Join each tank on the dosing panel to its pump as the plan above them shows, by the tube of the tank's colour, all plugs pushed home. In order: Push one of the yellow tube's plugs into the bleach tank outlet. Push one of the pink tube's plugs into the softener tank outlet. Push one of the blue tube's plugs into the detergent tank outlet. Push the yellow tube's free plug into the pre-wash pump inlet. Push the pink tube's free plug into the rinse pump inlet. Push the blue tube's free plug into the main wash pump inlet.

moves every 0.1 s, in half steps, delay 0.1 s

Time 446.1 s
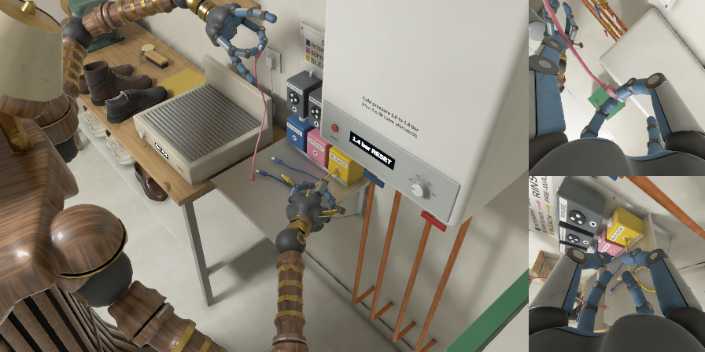C544 R532777513535526590462592489036t500472679i527500679m500528679r472500679e492764346 L490675553575537445559500581008t500512662i615500677m497485662r384500677e341686608

hold
hold
hold
hold
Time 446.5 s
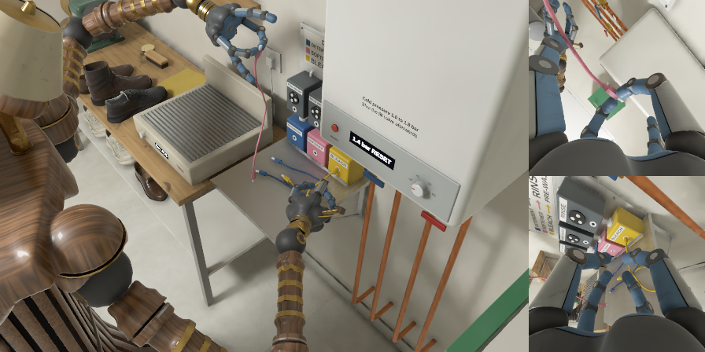C544 R532777513535526590462592489036t500472679i527500679m500528679r472500679e492764346 L490675553575537445559500581008t500512662i615500677m497485662r384500677e341685608

hold
hold
hold
hold
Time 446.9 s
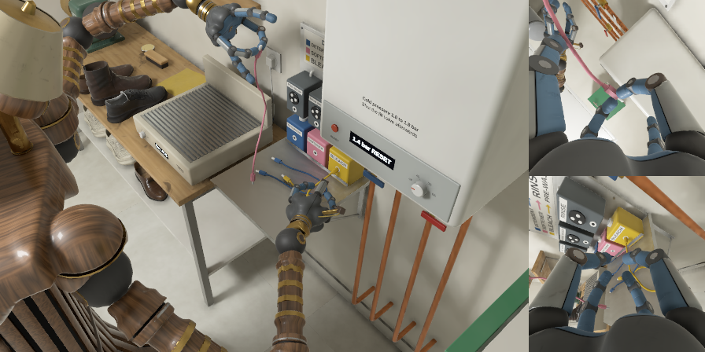C544 R532777513535526590462592489036t500472679i527500679m500528679r472500679e492764346 L490675553575537445559500581008t500512662i615500677m497485662r384500677e341685608

hold
hold
hold
hold
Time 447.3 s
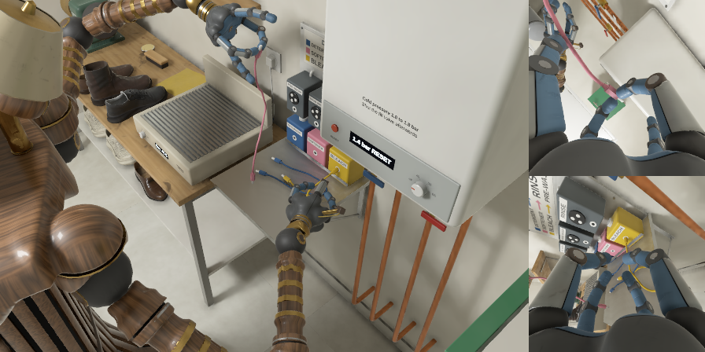C544 R532777513535526590462592489036t500472679i527500679m500528679r472500679e492764346 L490675553575537445559500581008t500512662i615500677m497485662r384500677e341686608

hold
hold
hold
L488496475
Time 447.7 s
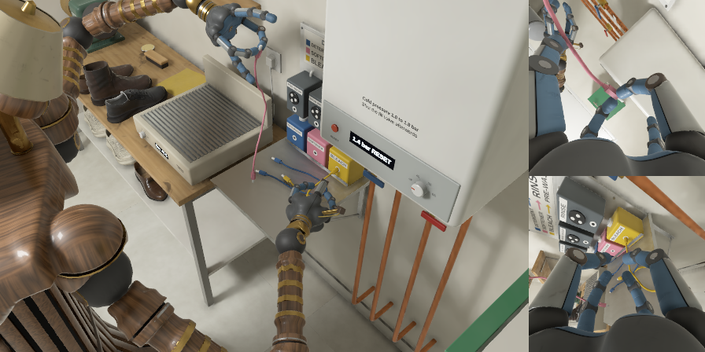C544 R532777513535526590462592489036t500472679i527500679m500528679r472500679e492764346 L490675553575537445559500581008t500512662i615500677m497485662r384500677e341685608

L478494453
L472492438
L470492432
L469492431t500479481i498500501m503530472r503500501
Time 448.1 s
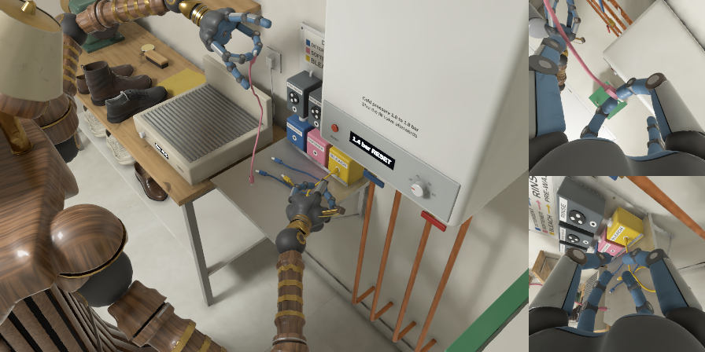C544 R532777513535526590462592489036t500472679i527500679m500528679r472500679e492764346 L486674544575537446559500581008t500512662i615500677m497485662r384500677e338682607

L469492431t500483485i493500503m503526477r508500503
R499498498 L470492432t500486488i492500503m503522483r509500503
L470492430t500489491i496500502m503518487r504500502
L469492431i501500500r498500500
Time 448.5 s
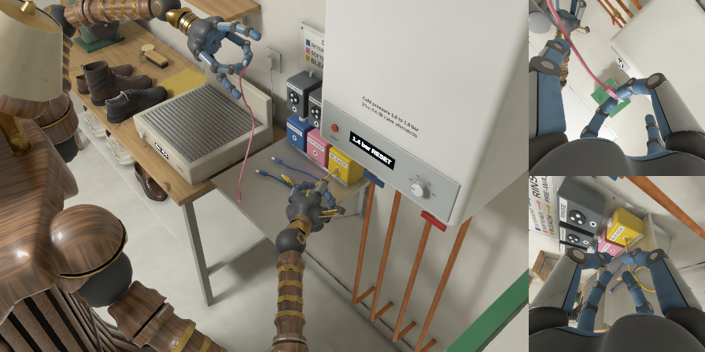C544 R532777513535526590462592489036t500472679i527500679m500528679r472500679e492764346 L480673529575537446559500581008t500512663i610500679m497485662r391500679e332673603

L470496432i504500499r495500499
L473518439i504500498r496500498
L478544453r497500499
L488570475i502500499r498500499
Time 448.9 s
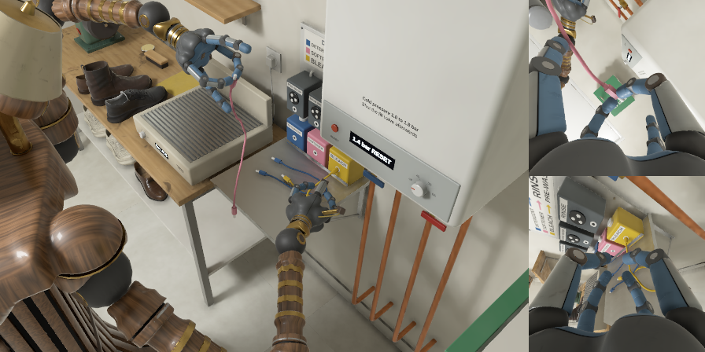C544 R532777513535525590462592489036t500472679i527500679m500528679r472500679e492764346 L474676515575537446559500581008t500512663i613500678m497485663r387500678e328663599

L495586491i502500499
L498592501t500487490m503520485e509524511
L502592504t500485487m503523481
L509592509t500482485m503526477
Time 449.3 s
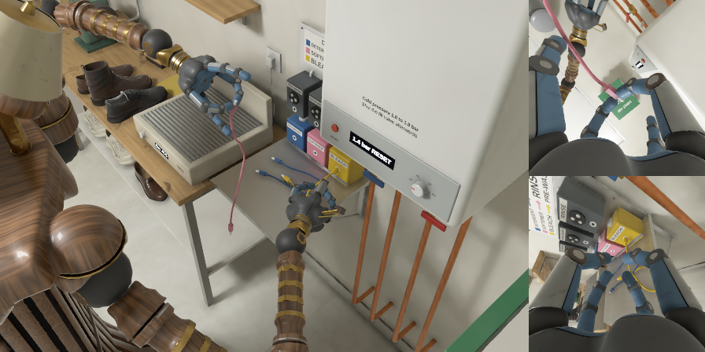C544 R532777513535526590462592489036t500472679i527500679m500528679r472500679e492764346 L473695514575536445559500581007t500512663i615500677m497486663r385500677e327665599

L518590513499500503500t500480482m503529473
L529586523492496507500t500478480m503532469
L538582532484492509500t500476477m503535465
L543578536474490514500
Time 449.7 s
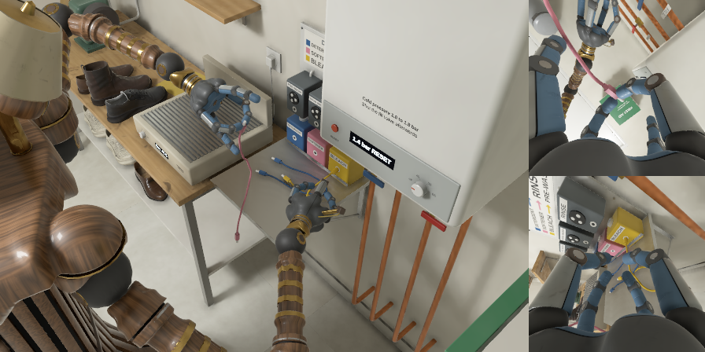C544 R532777513535526590462592489036t500472679i527500679m500528679r472500679e492764346 L479714518575536444558505581007t500512663i615500677m497485663r385500677e333672603

L545574539465488519500
L545574541461486521500m503535464e537606521
L546574538461484521500e531606515
L542574539461484521500e527606508
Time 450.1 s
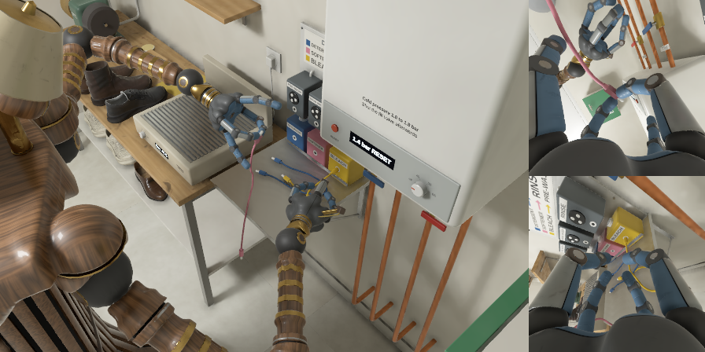C544 R532777513535526590462592489036t500472679i527500679m500528679r472500679e492764346 L489731527575530442548535580007t500512663i615500677m497486663r385500677e341694609

L537572539461486521500e517604502
L527564533460486519500
L517554527460484519500
L509546525463484520500
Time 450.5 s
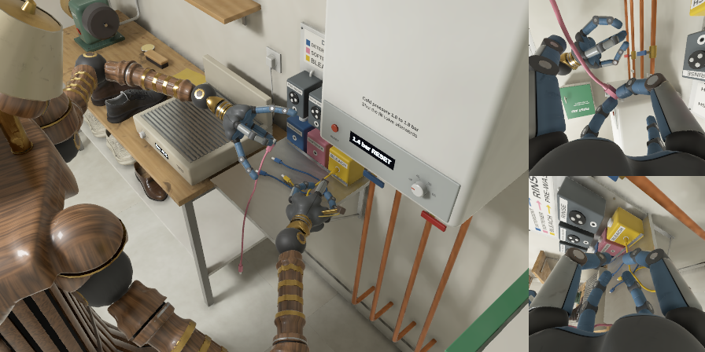C544 R532777513535526590462592489036t500472679i527500679m500528679r472500679e492763346 L497747534577524441532565569007t500512663i615500677m497486663r385500677e344718609

L507540521463486520500
R499498498505498504500 L504538520460486519500
R497500499511494512500 L504538523460486519500
R482496510517492518500 L501538522462486519500
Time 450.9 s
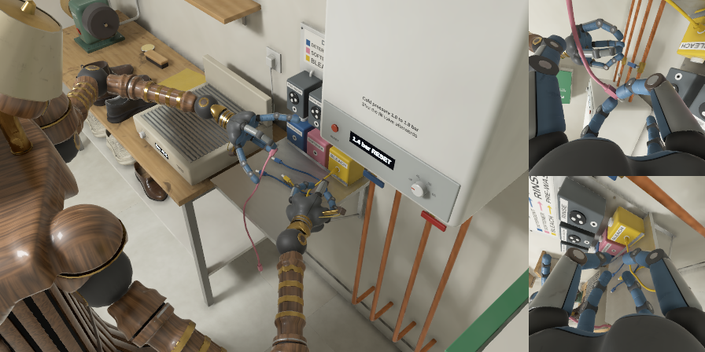C544 R532777513534524591459591491036t500472679i527500679m500528679r472500679e492764346 L499756540580519443514586549007t500512663i615500677m497486663r385500677e342730607

R464492522521492522500 L501538522462486519500
R450492530523490526500 L498540522460486519500
R443492534523490526500 L496540523462486519500
R442492536523490526500 L498536522470488516500
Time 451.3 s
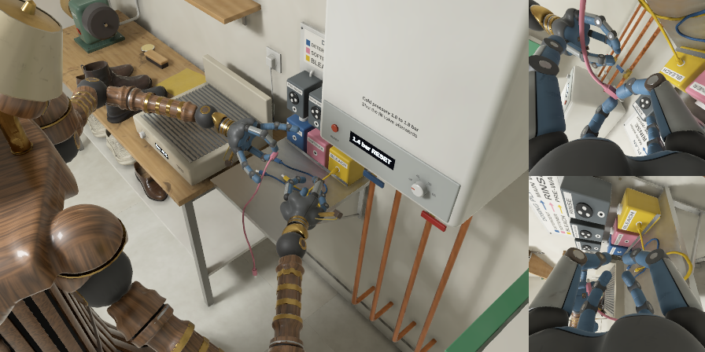C544 R523775519524514596444583501036t500472679i527500679m500528679r472500679e489768348 L499765545583515447496598521007t500512663i615500677m497486663r385500677e340740604

R442490536523490526500 L498530517479492512500
R444490535523488526500 L499518510489496506500t500477478m503533466
R446492534522490524500 L498504501496500502500t500480482i496500502m503530472r504500501
R452494529518492520500 Lt500483486i492500503m503525478r507500503
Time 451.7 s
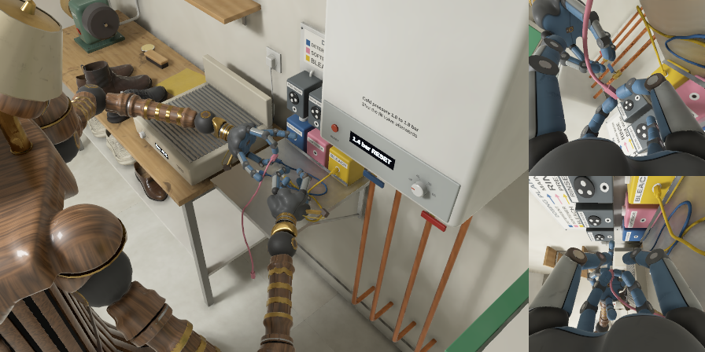C544 R511773527514501599428569509036t500472679i527500679m500528679r472500679e485778354 L499770549585514449488599507007t500512663i615500677m497485663r385500677e337745602

R458494523515494515500 L500498496500500500500t500487489i493500503m503521483
R477494513 Lt500488490i499500501m503519485r501500500
R492498502 Li504500499r497500499
R500498496500500500500 Li505500498m502519485r495500498
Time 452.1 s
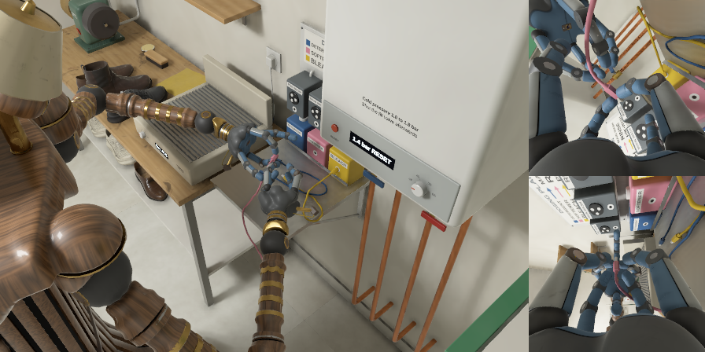C544 R504772532511494599422562513036t500472679i527500679m500528679r472500679e480785359 L499770549585513449488599507007t500512663i609500680m498485663r391500680e338745602

R500498496
hold
Li502500499r498500499
hold
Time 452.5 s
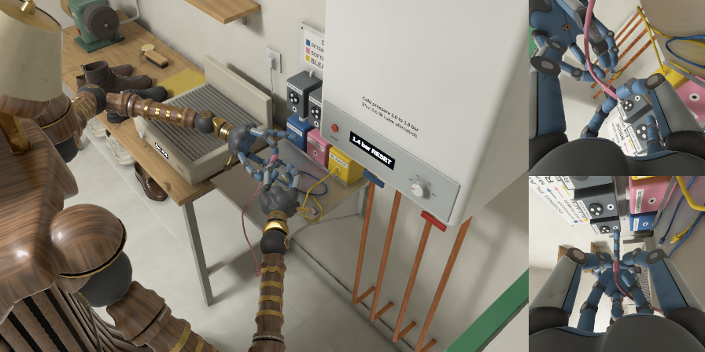C544 R504772532511494599422561513036t500472679i527500679m500528679r472500679e480785359 L499770549585514449488599507007t500512663i614500678m498485664r387500678e338745602

R500498496
hold
hold
hold
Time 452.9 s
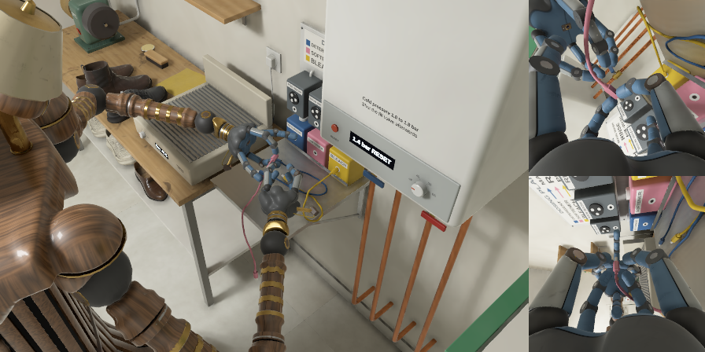C544 R504772532511494599422562513036t500472679i527500679m500528679r472500679e480785359 L499770549585514449488599507007t500512663i615500677m498485664r385500677e338745602

hold
hold
hold
hold
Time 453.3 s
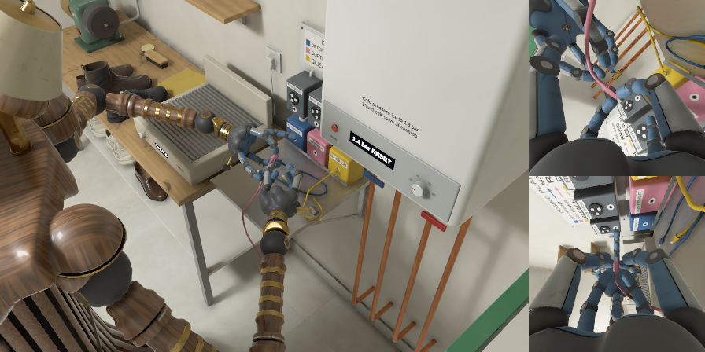C544 R504772532511494599422562512036t500472679i527500679m500528679r472500679e480785359 L499770549585514449488599507007t500512663i615500677m498485664r385500677e338745602

hold
hold
hold
hold
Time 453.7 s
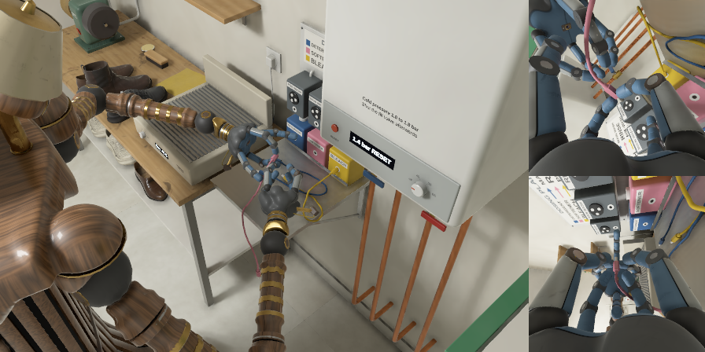C544 R504772532511494599422562512036t500472679i527500679m500528679r472500679e480785359 L499770549585514449488599507007t500512663i615500677m498485664r385500677e338745602

hold
hold
hold
hold
